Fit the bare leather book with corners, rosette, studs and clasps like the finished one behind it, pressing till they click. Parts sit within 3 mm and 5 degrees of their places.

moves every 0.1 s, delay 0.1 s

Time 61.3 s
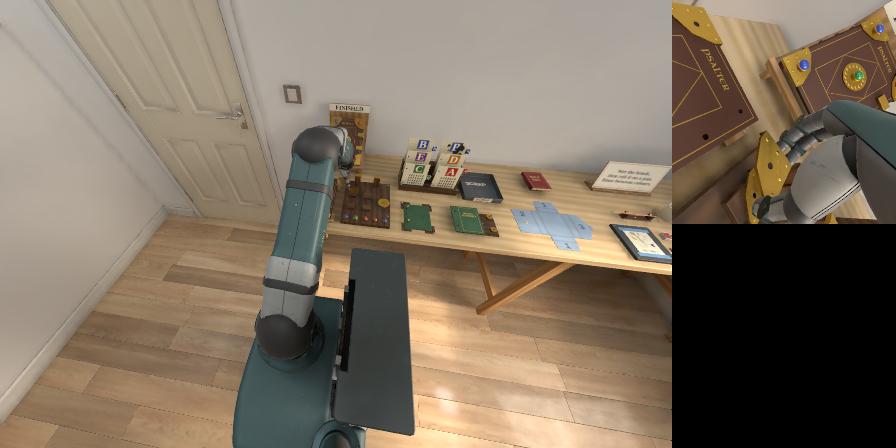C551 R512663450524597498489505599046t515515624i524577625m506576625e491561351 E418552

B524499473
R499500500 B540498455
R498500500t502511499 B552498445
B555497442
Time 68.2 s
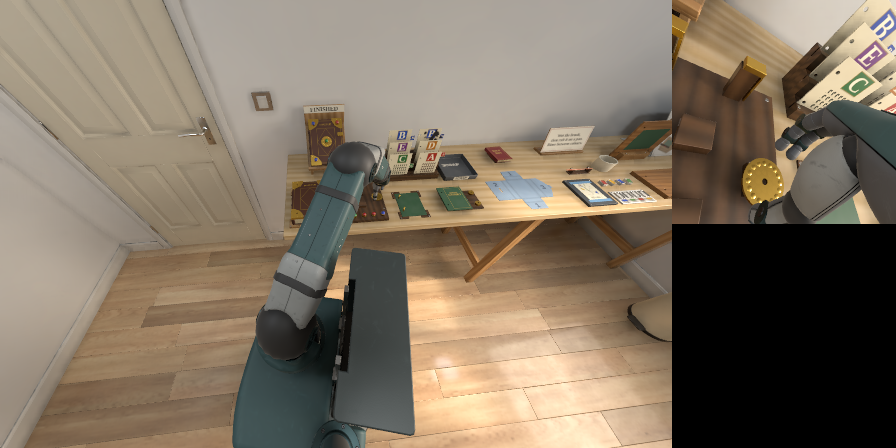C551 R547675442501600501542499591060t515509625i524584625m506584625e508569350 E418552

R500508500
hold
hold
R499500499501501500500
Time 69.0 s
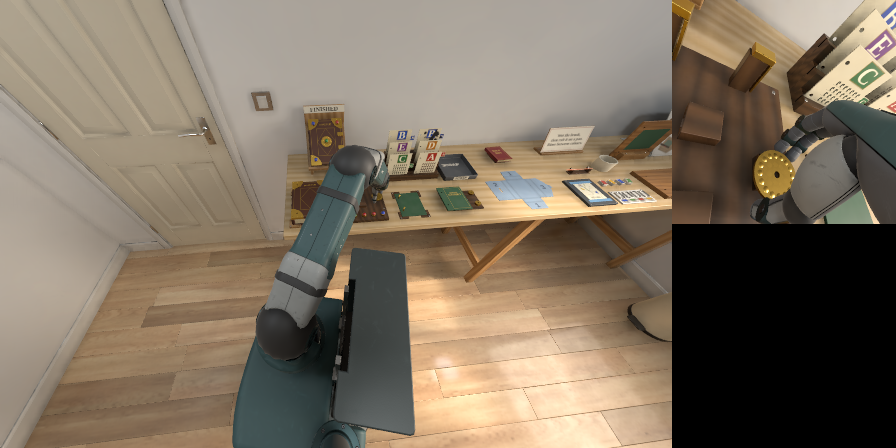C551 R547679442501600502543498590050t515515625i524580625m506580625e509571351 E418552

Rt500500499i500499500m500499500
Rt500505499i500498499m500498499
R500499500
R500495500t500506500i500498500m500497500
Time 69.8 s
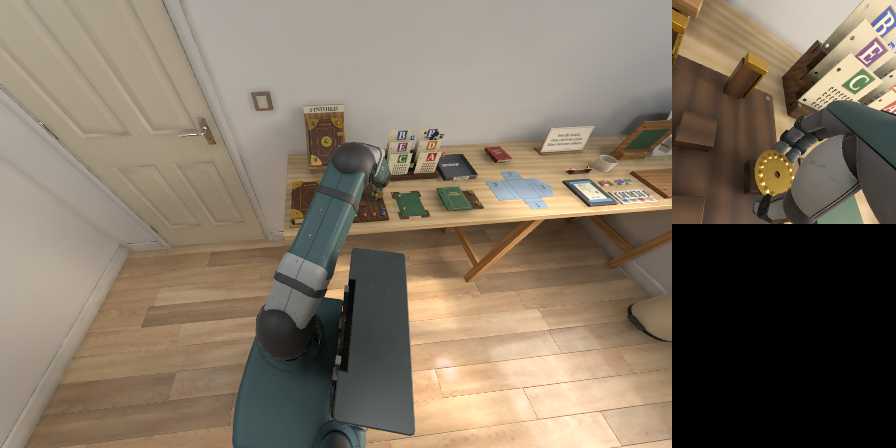C551 R547674441501600502543498590046t515517625i524578625m506578625e508568350 E418552

R474477484500497500500
R462483483499495500500
R455490484499494500500
R452495485499493501500
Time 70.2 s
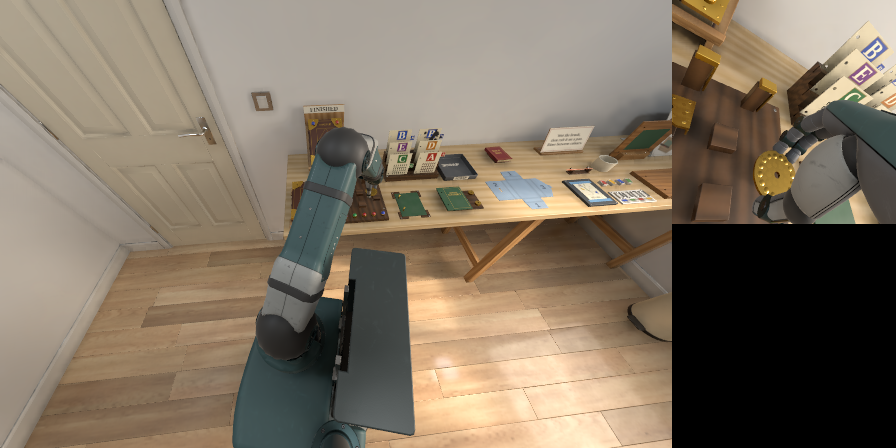C551 R536665435501600502538498592046t515516625i524577625m506578625e503557345 E418552

R454496486500494501500
R470497490500496500500
R488499496
hold
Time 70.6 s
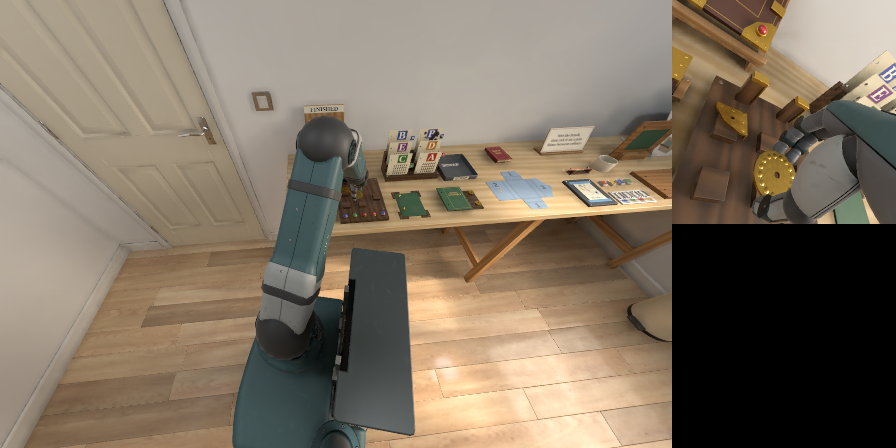C551 R522664430501600503532497595046t515516625i524577625m506578625e496550341 E418552

hold
hold
hold
B503500499
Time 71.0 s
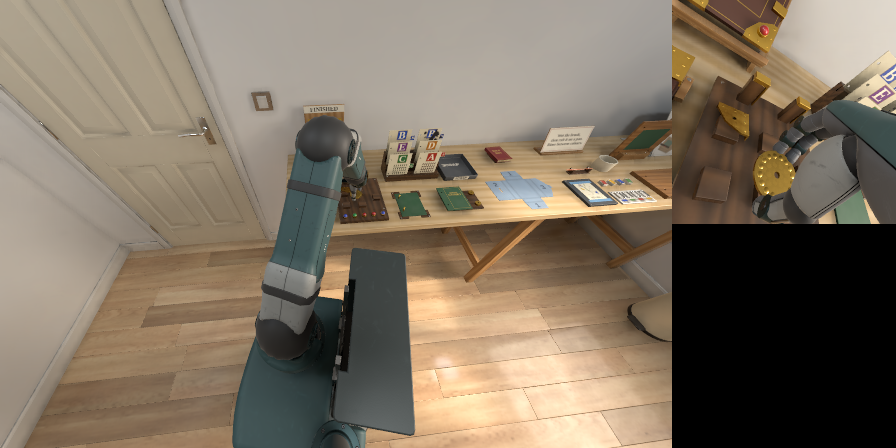C551 R521664430501600502532498595046t515516625i524577625m506578625e495550341 E418552

B511500494
R499500500500500500500 B523500487
B536500483
B547500480
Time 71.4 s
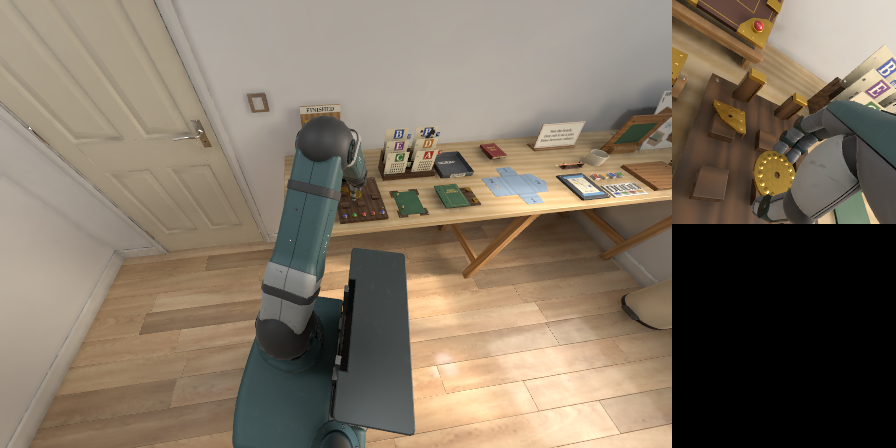C551 R520664430500600502532498595046t515516625i524577625m506578625e496550340 E418552

B555499473
B561499467
R501499500 B566499464
Rt501505499 B568499463
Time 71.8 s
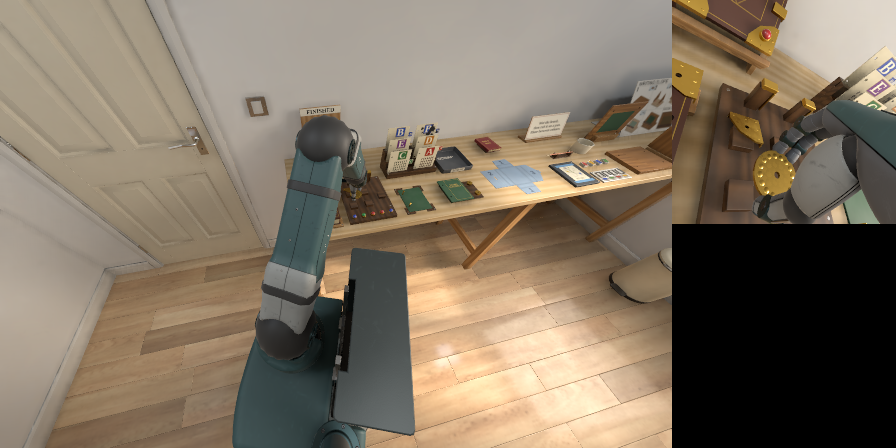C551 R521664430500600502532498595046t515516625i524577625m506578625e495550341 E418552

R500500500 B568499461
B563499462
B557499465
B549499469
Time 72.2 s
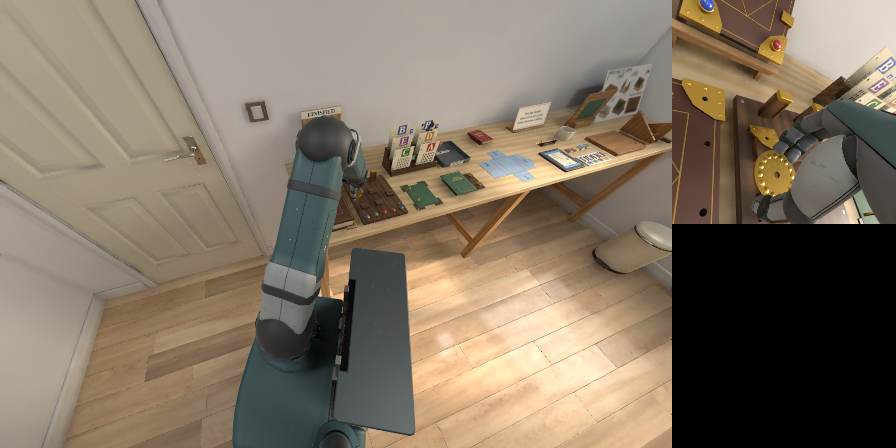C551 R521664430501600502532498595046t515516624i524577625m506578625e498550340 E418552

B540500476
B528500483
R501500500 B515500489
hold
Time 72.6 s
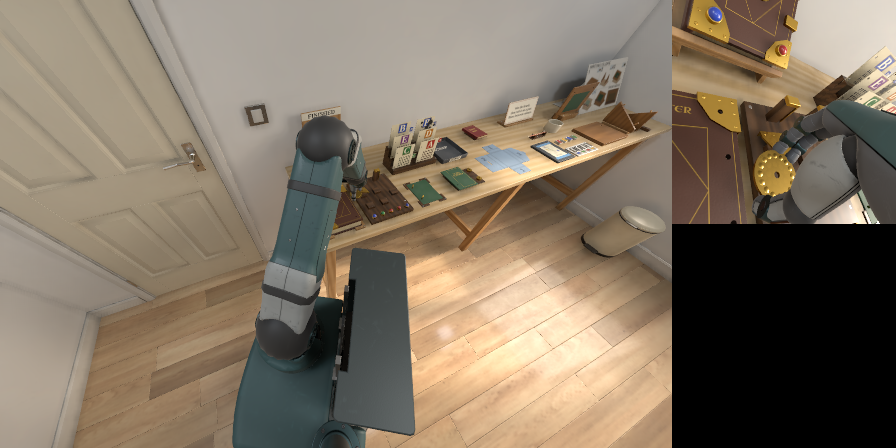C551 R521664430501600502532498595046t515516624i524577625m506578625e497550340 E418552

hold
R500499500
hold
hold
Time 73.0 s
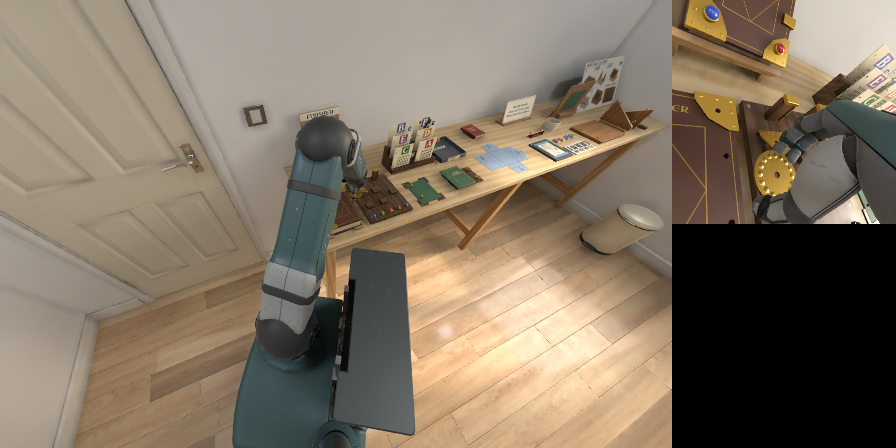C551 R521664430500600502532498595046t515516624i524577625m506578625e495550341 E418552

hold
R482499493500497500500
R464498485500494500500
R455497481500492500500
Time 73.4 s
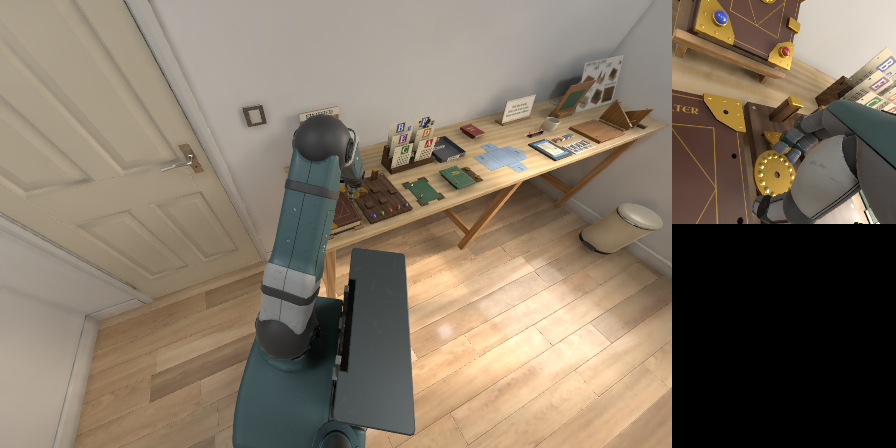C551 R516664428500600502529498596046t515516624i524577625m506578625e494550340 E418552

R456498482500492500500
R464504486500493500500
R472508490500495500500
R484507494
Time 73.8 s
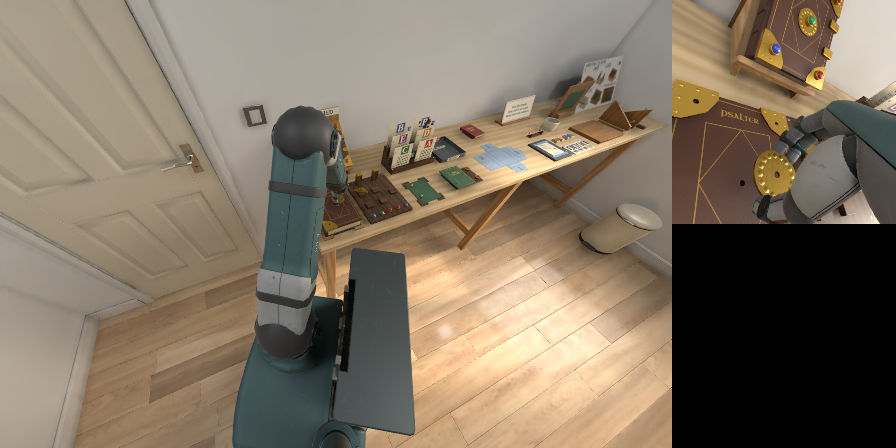C551 R501664422501600503519497598046t515516624i524577625m506578625e488545336 E418552

hold
hold
hold
R499505501
R499509502
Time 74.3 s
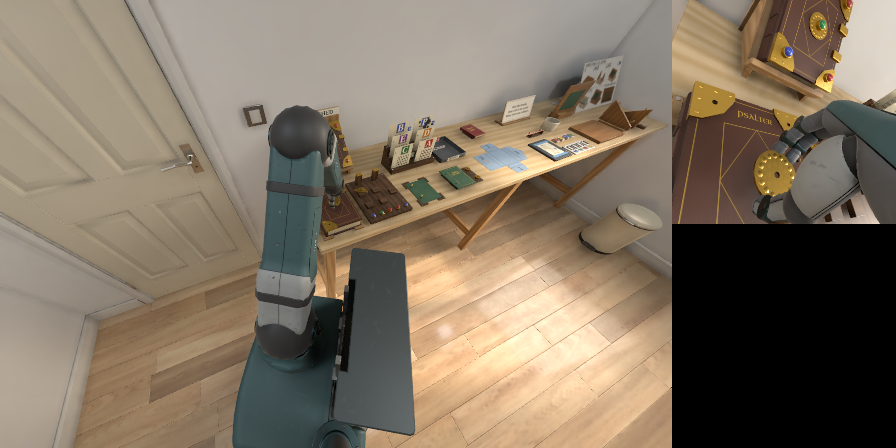C551 R498666421501600503518497598046t515516624i524577625m506578625e486545336 E418552

R499510502
R499508501500500500500
R499507500
R500506500
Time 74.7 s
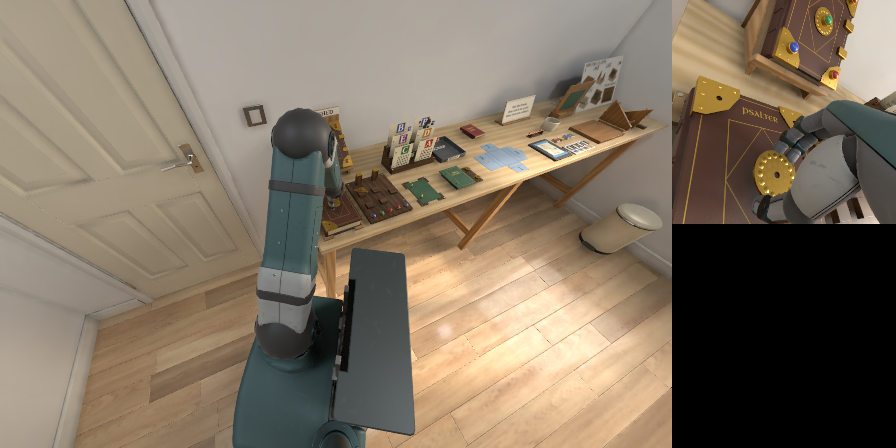C551 R497669421500600502518498598046t515516624i524577625m506578625e486547339 E418552

hold
hold
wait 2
Rt501504500i499498500
R500499499t500501500i500499500m500499500
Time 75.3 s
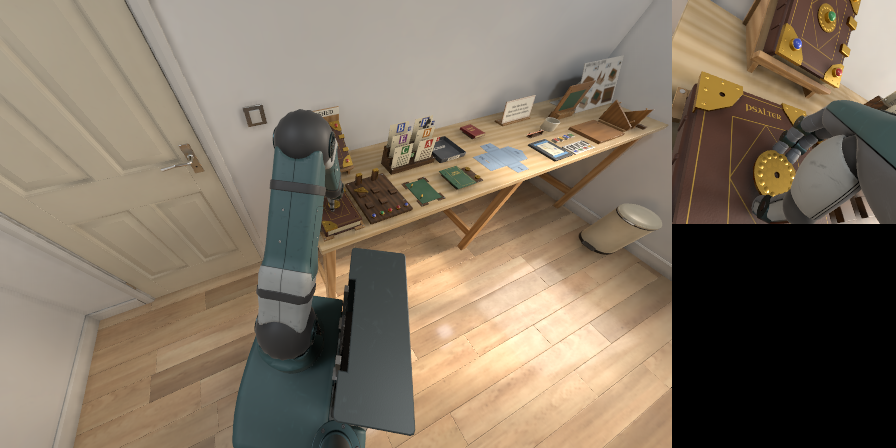C551 R497671421500600502518498598046t516516624i524577625m506578625e487548340 E418552

Rt500499500i500501500m500501500
R500499500t500497500i500503500m500504500
Rt500495500i500505500m500506500
Ri500506500
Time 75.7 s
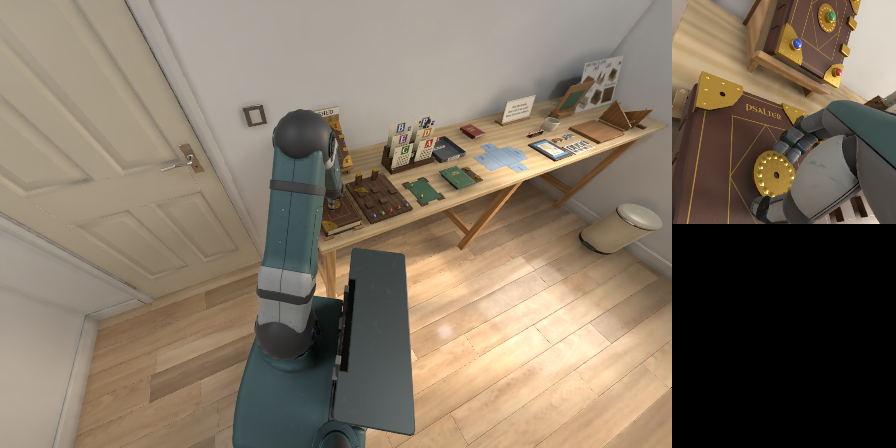C551 R497671421500600502518498598049t516515624i524578626m506579626e487547340 E418552

Ri500504500
R501497501
R506482505500501500500
R513469512500502500500
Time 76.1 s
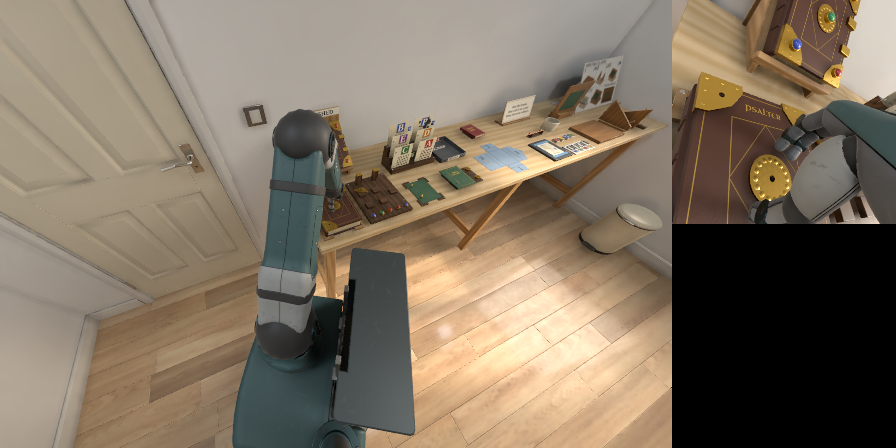C551 R497670421500600502518498598058t516511624i524583626m507584625e487547339 E418552

R525475522500504500500
R536490531500505500500
R541500536499506500500
R539501534500505500500
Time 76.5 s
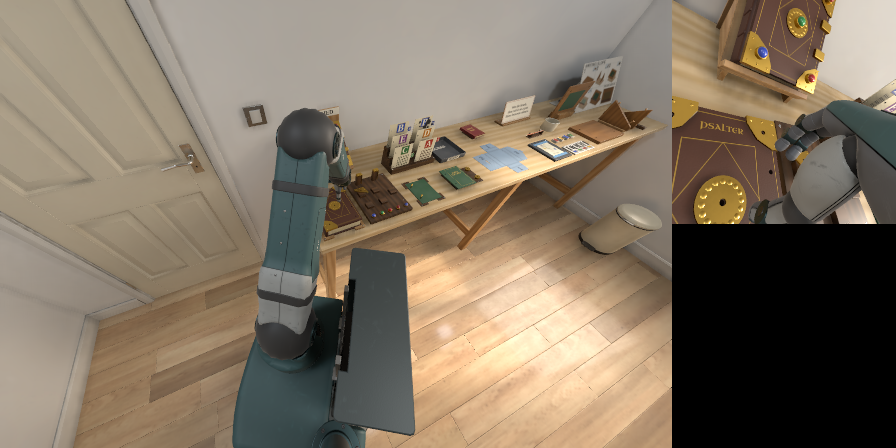C551 R507661430501600502523498597058t516510624i524583626m507584625e490547339 E418552

R525499521
R510499508501501500500
hold
R501500499
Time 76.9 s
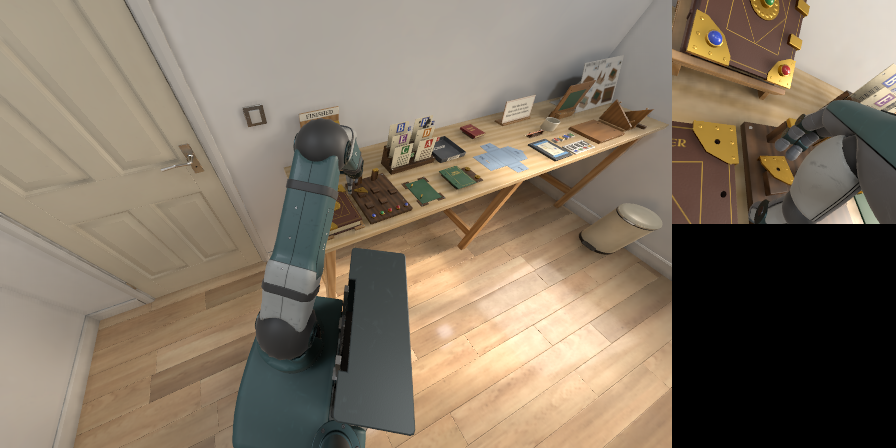C551 R517661439501600502527498596058t516510624i524583626m506584625e494553344 E418552

R501500499500500500500
hold
R501500500 B502500499
B507500495
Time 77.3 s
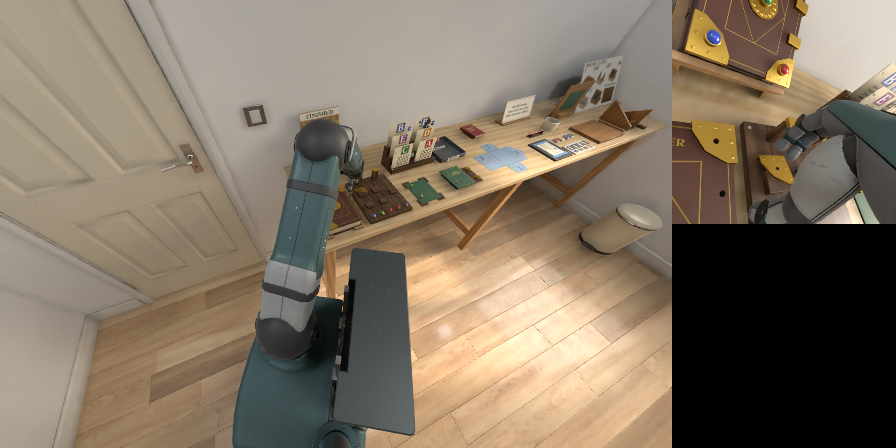C551 R517661439501600502528498596058t516510624i524583626m506584625e494553344 E418552

B514500488
B523500481
B531499474
B538499468
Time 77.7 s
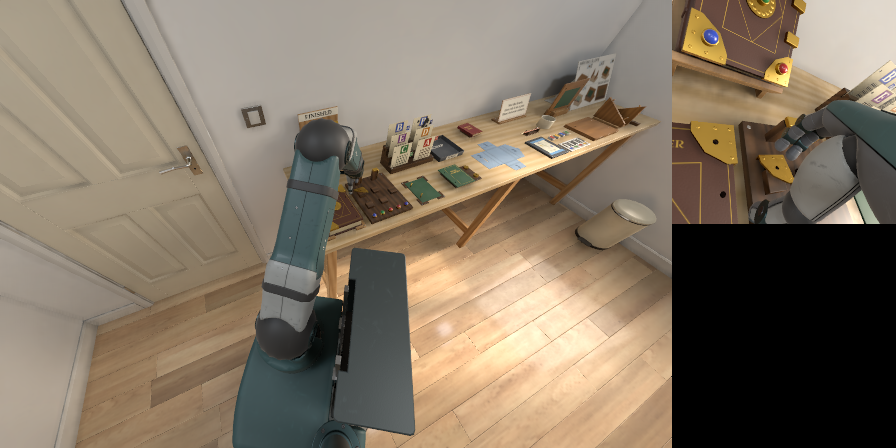C551 R517661439501600502528498596058t516510624i524583626m506584625e494553344 E418552

R500500500 B544498463
B551498459
B557498453
R499500500 B562497450
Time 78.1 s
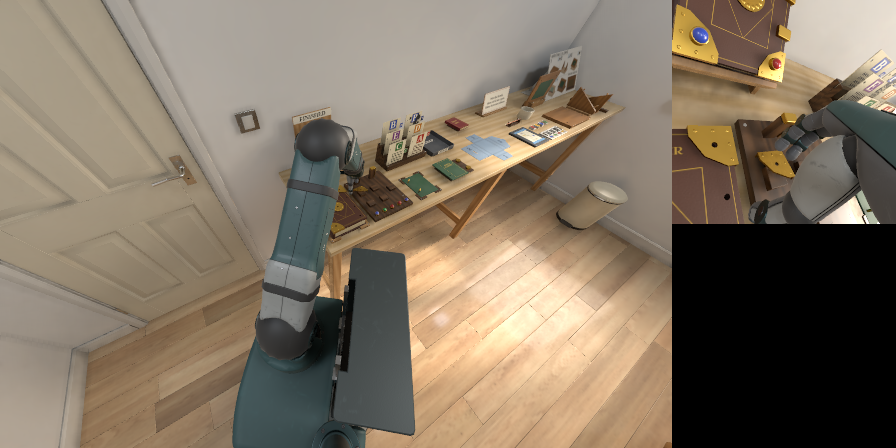C551 R518661439501600502528498596058t516510624i524583626m506584625e493553344 E418552

B566497445
B570496443
B572496441
R501500500 B574496439
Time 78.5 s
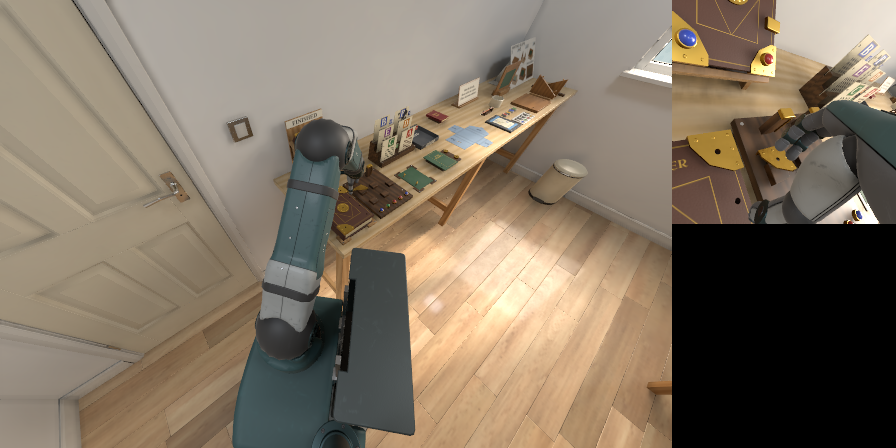C551 R518661439501600502528498596058t516510624i524583626m506584625e494553344 E418552

B575496439
B576495438
R500500500 B575495438
B573496441
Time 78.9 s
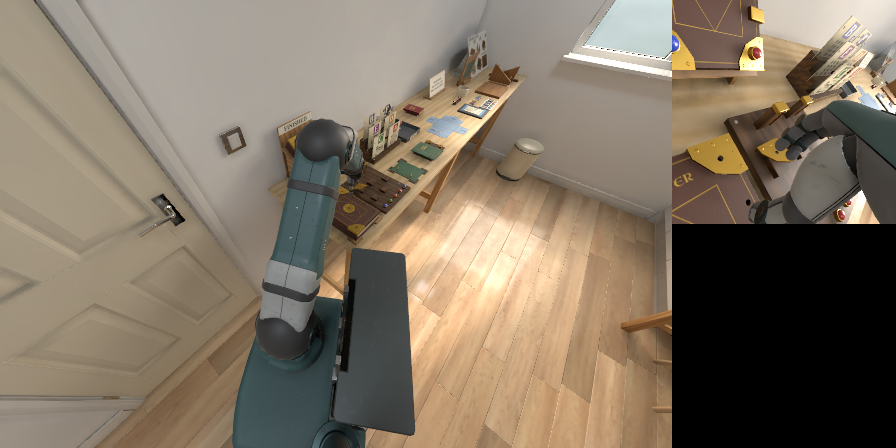C551 R518661439501600502528498596058t516510624i524583626m506584625e494553344 E418552

B571496444
B568496445
B564496448
B558497454
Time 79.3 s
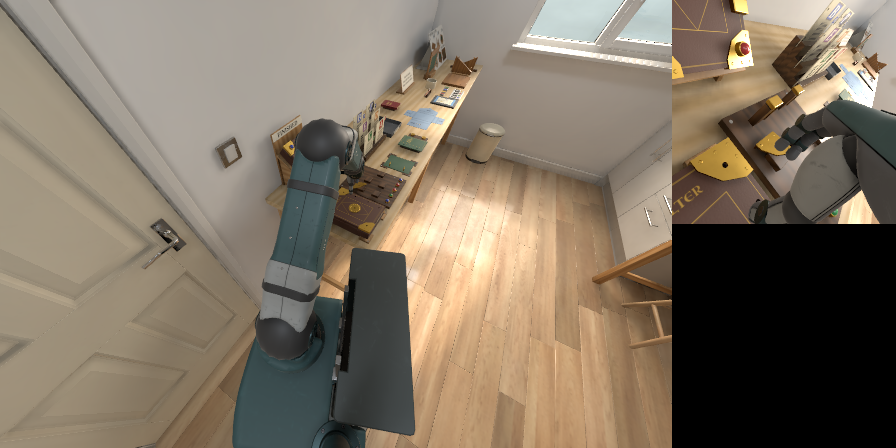C551 R518661439501600502528498596058t516510624i524583626m506584625e494553344 E418552

B553497458
R500500500 B547498462
B541498468
B534499474
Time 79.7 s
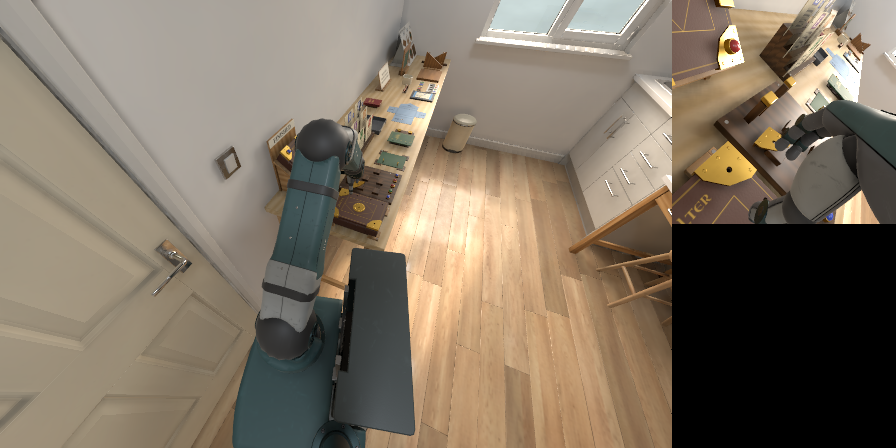C551 R518661439501600502528498596058t516510624i524583626m506584625e493553344 E418552

R501500500 B526499479
B518499486
R500500500 B510499491
hold
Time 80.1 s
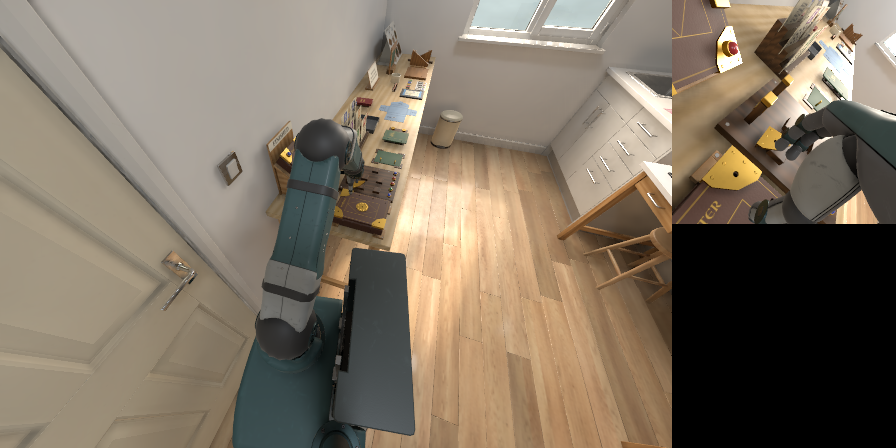C551 R518661439501600502528498596058t516510624i524583626m506584625e495553344 E418552

hold
hold
hold
hold
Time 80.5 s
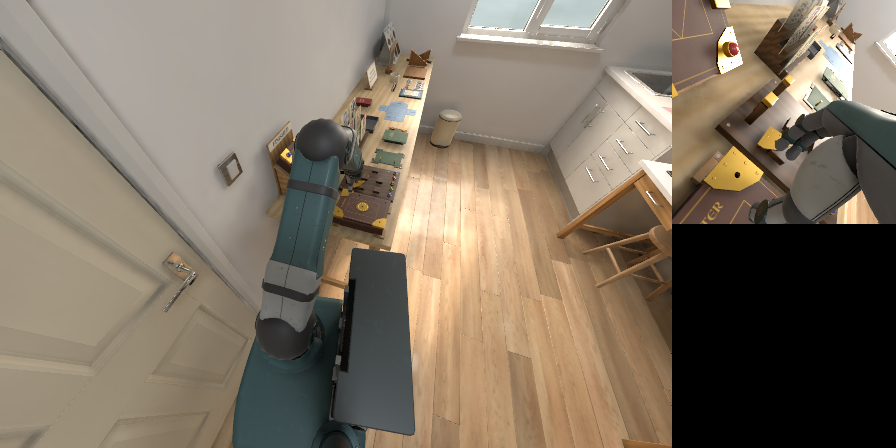C551 R518661439501600502528498596058t516510624i524583626m506584625e494553344 E418552

hold
hold
hold
hold
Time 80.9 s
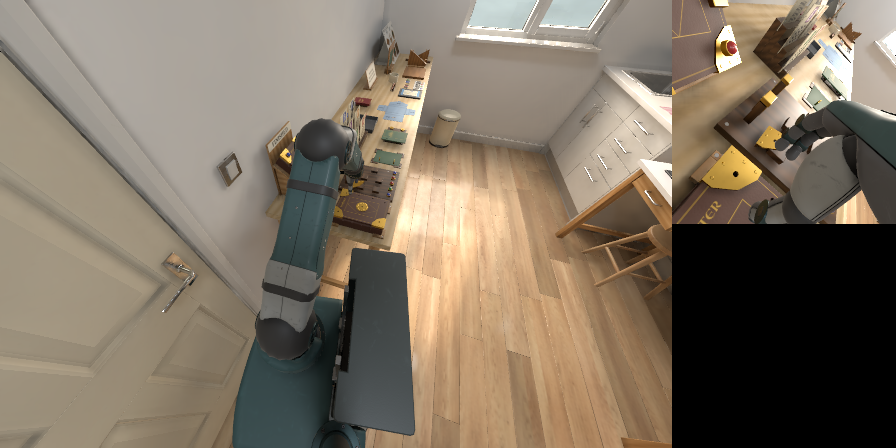C551 R518661439501600502528498596058t516510624i524583626m506584625e494553344 E418552

R505500520500503502500 B500500500
R511500541500506505500t500499500i500501500
R514502552500507506500
R513503549500507505500
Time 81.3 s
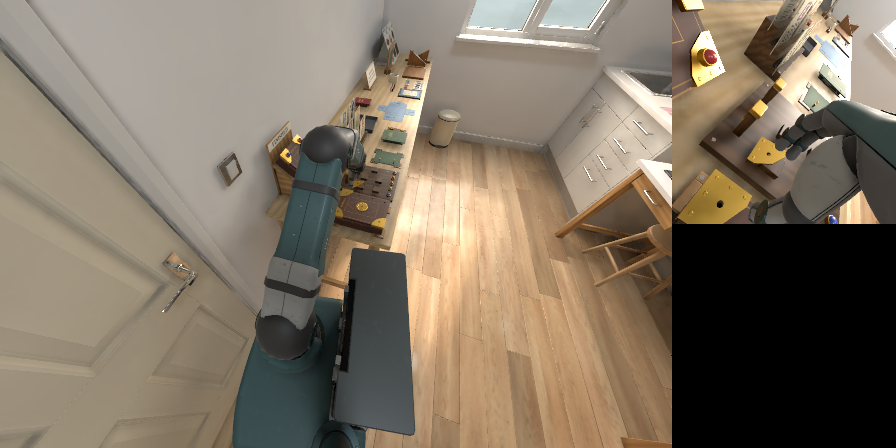C551 R519661447497600502532499595058t516510624i524584626m506584625e495558348 E418552

R509511535501505504500
R506520521501503502500
R503526510
R501525503
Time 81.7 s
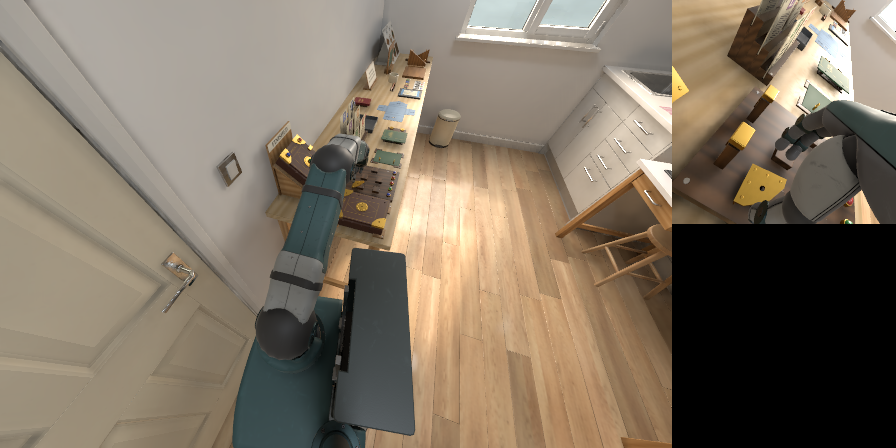C551 R523667463492600502538502592059t515510624i524584626m506584625e498574357 E418552

R500516500
hold
hold
hold
R499508500
